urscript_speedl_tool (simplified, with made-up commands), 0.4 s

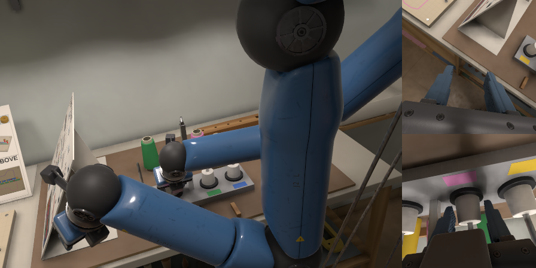R -149 631 804, -19 79 58, -95 0 -30, 50. L -279 483 490, -43 79 44, 72 0 69, 52. Base. Camera 694, -5 51 86, 99 10 0

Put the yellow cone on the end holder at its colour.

right: speedl(in_tool([-0.013, 0.001, -0.017, 0.00, 0.00, 0.00]), a=5)
right: rq_move(115)
left: speedl(in_tool([0.000, 0.000, 0.000, 0.00, 0.00, 0.00]), a=5)
left: rq_move(114)
set_base([0.000, 0.000, 0.000])
